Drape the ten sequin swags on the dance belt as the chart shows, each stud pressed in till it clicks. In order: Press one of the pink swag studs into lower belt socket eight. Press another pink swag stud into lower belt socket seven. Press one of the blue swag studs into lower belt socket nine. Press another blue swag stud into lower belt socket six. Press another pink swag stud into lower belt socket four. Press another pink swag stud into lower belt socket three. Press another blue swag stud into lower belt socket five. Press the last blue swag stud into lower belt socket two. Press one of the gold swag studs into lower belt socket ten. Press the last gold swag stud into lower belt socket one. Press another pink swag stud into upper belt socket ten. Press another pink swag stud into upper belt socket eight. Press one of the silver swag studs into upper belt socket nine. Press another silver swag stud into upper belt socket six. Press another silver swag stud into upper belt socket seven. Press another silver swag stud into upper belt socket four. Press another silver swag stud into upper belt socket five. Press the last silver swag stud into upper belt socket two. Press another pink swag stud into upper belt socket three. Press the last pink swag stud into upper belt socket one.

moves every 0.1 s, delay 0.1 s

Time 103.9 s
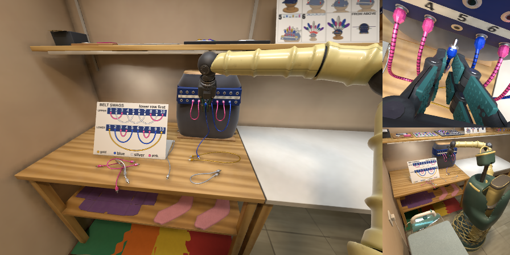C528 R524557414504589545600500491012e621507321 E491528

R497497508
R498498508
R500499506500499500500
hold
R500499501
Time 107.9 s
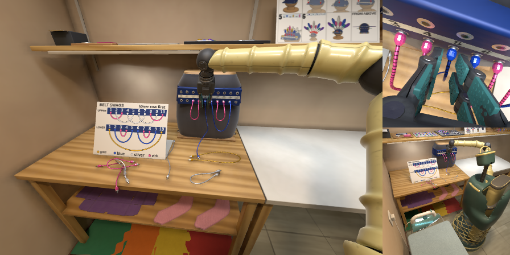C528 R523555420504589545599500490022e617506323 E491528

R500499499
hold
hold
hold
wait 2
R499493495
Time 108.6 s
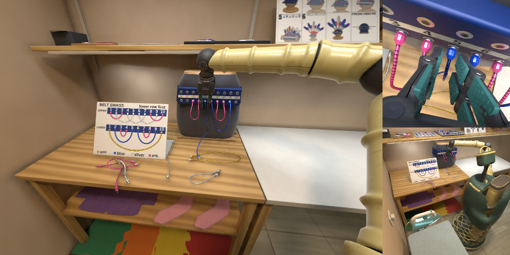C528 R523554420504589545599500490022e618506323 E491528

R498486488500499499500
R496482478500490495500
R495484471498480489508e506495491
R496496472497471485500e507501496
R496508477495465483500e507505499
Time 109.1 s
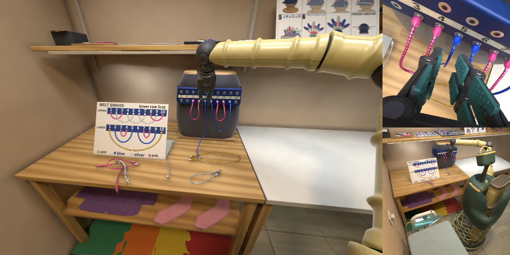C528 R522548411505589545600492505024e619503320 E491528

R496513479494463482500e506507501
R496512478495462482500e506507502
R496512477495462483500e506507502
R496513478495462483500e505507502
R496514479494462484500e504508503
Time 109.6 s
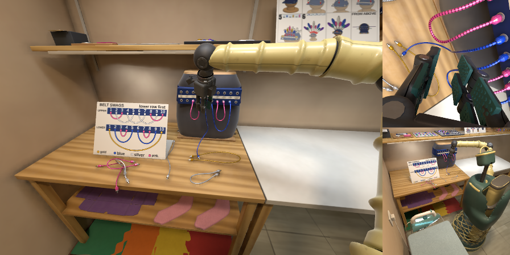C528 R520553398505591541565466568030e623506320 E491528

R496514479494462484500e504508505
R496516481493461485500e503509506
R495519483492461486500e502512508
R496524486490461487500e501515511
R497526489489461488500e500516513
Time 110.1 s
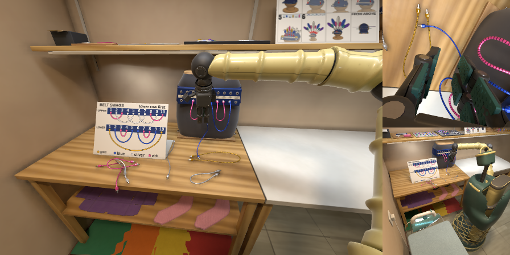C528 R517562387504594533491467594030e625511322 E491528

R497530491488461490500e500519515
R497534492487461492500e499523517
R498537495485461494500e498525518
R498539498484461495500e496528520
R497541500483461498500e495531522
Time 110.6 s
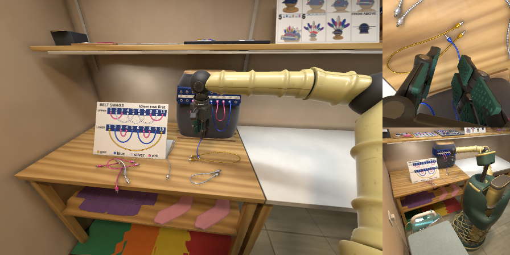C528 R516580383504599513424494565030e625523331 E491528

R497542501483461500500e494533522
R498541501484463502500e495532519
R498537500485467504500e494532517
R499527500489476504500
R499517500493485503500
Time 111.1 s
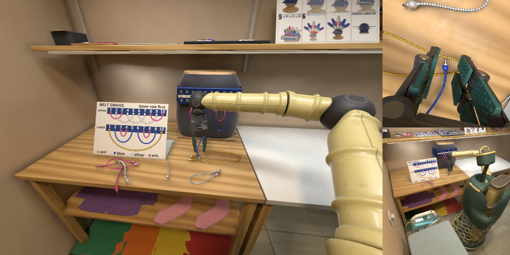C528 R515602383504599485400503499030e622540342 E491528

R499507500497493502500
hold
hold
hold
hold
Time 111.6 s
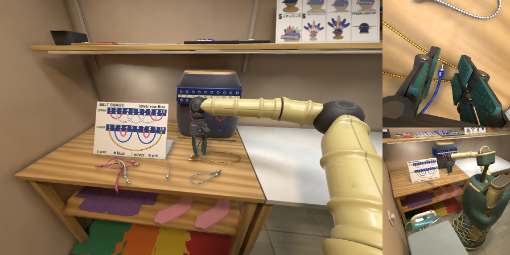C528 R515607383503598479401500485030e621544344 E491528

hold
hold
hold
hold
hold
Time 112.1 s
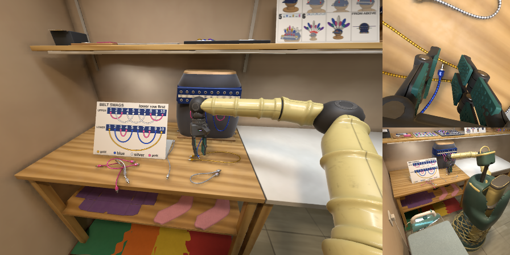C528 R515607383503598479401500485030e621544344 E491528

R501508501500497500494
R502516502501494500500
R502520502501495499500
R501518502500497499500e500510504
R499512507501499500500
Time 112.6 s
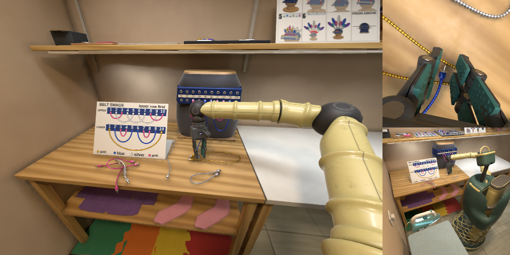C528 R515612384505598480402500479024e621546344 E491528

R497507513503499501500
R496504516506500502500
R495503517509500502500
R496502516512500503500
R496502512513500503500
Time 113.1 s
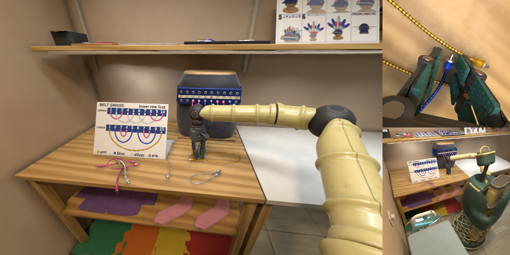C528 R514617391503599488403500477024e620548346 E491528

R498501505509500502500e506502497
R499500501
hold
hold
hold
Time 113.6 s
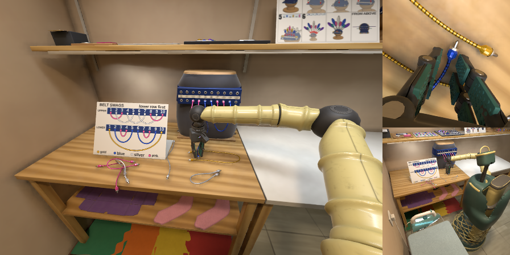C528 R513618394500600500403500477024e622548345 E491528

hold
hold
R498500501
R498500501500500500476
hold
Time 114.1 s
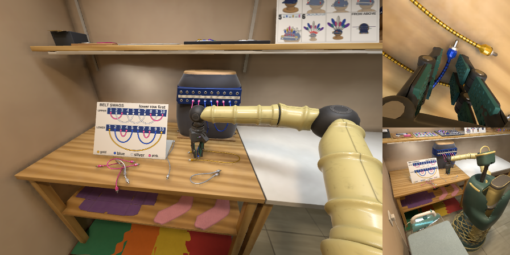C528 R513618394500600500403500478024e621548345 E491528

R499500500
hold
hold
hold
hold
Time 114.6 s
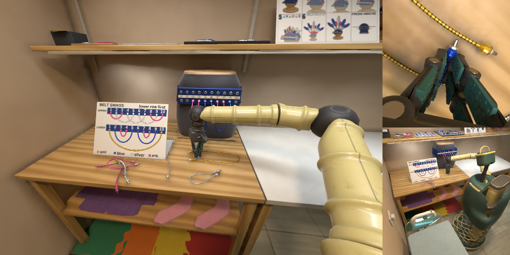C528 R513618394500600500403500478011e621548345 E491528

hold
hold
hold
R500492496
R499482491500501500500
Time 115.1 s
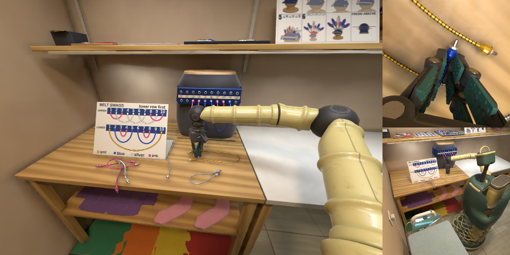C528 R513618394500600500403500478011e621548345 E491528

R497468485500508500500e502484493
R496459481501516500500e501479491
R495462485501528500500e499477492
R494472491501537500500e495478494
R493481496502542501500e494480495
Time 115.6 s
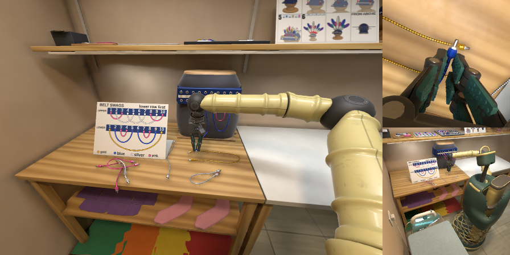C528 R511600387500600502401500510011e622539341 E491528

R493484497502543501500e494481495
R494484497502542501500e494481494
R494485498502542502500e494482494
R494485498503542502500e494481493
R494484497503542503500e494481493
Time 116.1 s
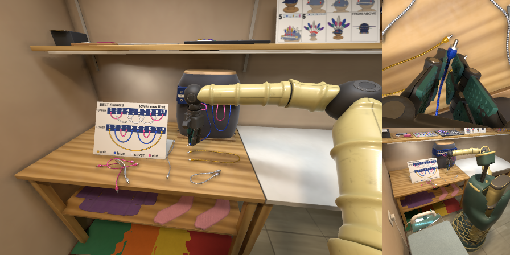C528 R507591385500600506439496579011e619528338 E491528

R494484498503542503500e494480492
R494484500503542503500e492479492
R493483503504542504500e492479491
R493482505505541505500e491479491
R494480508506541506500e491478490
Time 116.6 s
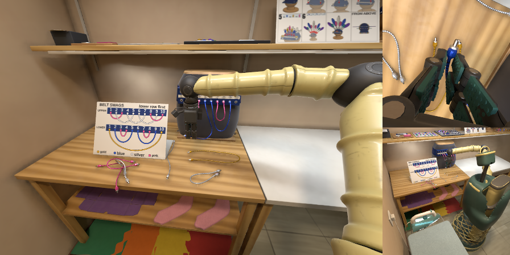C528 R504582386501599512515488598011e615517334 E491528

R494479512507541507500e490478489
R493477516509541508500e488478489
R493476520510540508500e487478489
R493474523511540510500e486478489
R493474526512539512500e486479490
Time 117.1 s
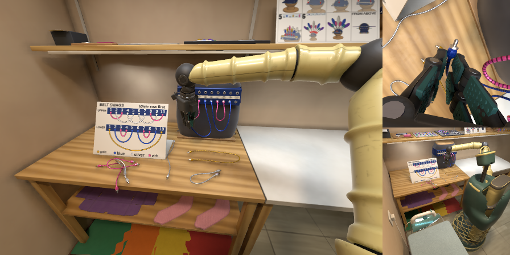C528 R501570394501596527581484556011e608505328 E491528

R493474527512536513500e486481491
R494476529512533513500e485485493
R496483530509524510500e487492498
R499490530505514506500e489498503
R502496527503506503500e493502506
